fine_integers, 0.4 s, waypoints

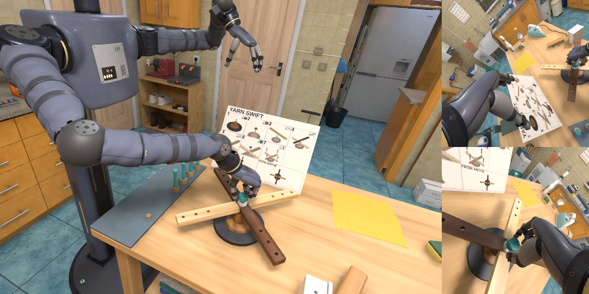R 625 -18 136, 0 -1 -100, 80 60 -1, 22, tips 15 21 124, 15 73 126, 7 44 69, -10 41 61, -21 40 55. L 477 263 479, 0 0 -100, -100 0 0, 96, tips 15 12 123, 21 -106 124, 4 -106 125, -13 -107 122, -28 -104 102. Base. Camera 752 -606 648, -31 81 -50, 91 40 8
62489,-1783,13618,14001,28071,-162,2225,1532,2104,12443,1507,7266,12569,675,4392,6909,-1006,4078,6100,-2131,4004,5526,47709,26277,47853,22215,-22200,0,9600,1507,1199,12309,2109,-10564,12424,399,-10618,12530,-1253,-10691,12154,-2812,-10439,10221,0,0,0

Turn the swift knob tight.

62633,-1812,13691,5962,30813,-110,2159,1536,2332,12443,1508,7138,12511,631,4374,7417,-1004,4024,6508,-2134,3912,5865,47714,26267,47877,22216,-22204,-1,9600,1507,1199,12309,2109,-10564,12424,399,-10618,12530,-1253,-10691,12154,-2812,-10439,10221,0,-3,-3
